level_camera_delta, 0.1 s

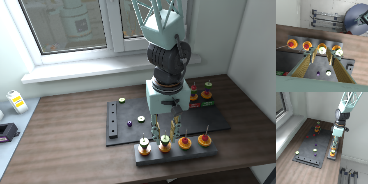R 65 553 433, 0 100 0, -99 0 -11, 44. Base. Camera 659, -4 61 79, 100 7 0

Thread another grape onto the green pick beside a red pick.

R500497500
